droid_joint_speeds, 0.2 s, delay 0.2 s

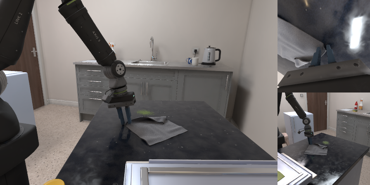R joints -43 34 111 -17 26 145, 369 288 19, 21 2 -98, -98 -4 -21, 20. Camera 578 -343 329, -23 94 -27, 97 24 2

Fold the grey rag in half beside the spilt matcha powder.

[-0.14, -0.31, 0.14, 0.07, 0.18, 0.05, 0.69]
